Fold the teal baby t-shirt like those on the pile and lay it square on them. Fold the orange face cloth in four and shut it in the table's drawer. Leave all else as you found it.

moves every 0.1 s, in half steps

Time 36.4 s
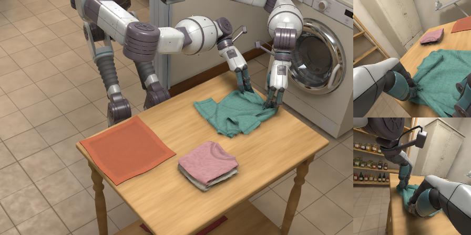C542 R579810647537590477508472404000t520552653i530563655m504559653e477738611 L599811621492600495497505600000t521453654i530435656m504440653e624776761

R501500494496496499500 L501502490507470493500e501496476
R501500494496494499500 L501502490505472493500
L501500490505474493500
R501500496498496500500 L501500492505478493500
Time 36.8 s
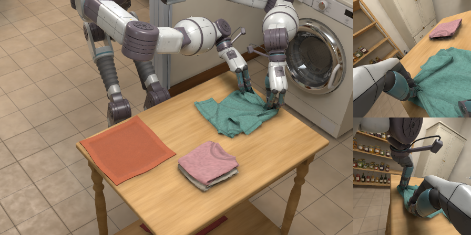C542 R579810646538589476511470405000t520552653i530563655m504559653e476737611 L599811619497600498477502597000t521453654i530435656m504440653e624776756

R500500498498496500500 L501500494505484495500
R500498498 L499500496503490496500
hold
L500500500500498500500
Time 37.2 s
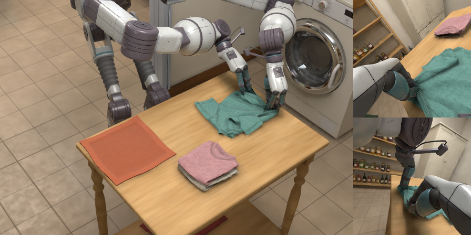C542 R579810645538589476513469406000t520552653i530563655m504559653e476736610 L600811618500600500469500595000t521453654i530435656m504440653e624777753

hold
L502502500
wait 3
L500502500
hold
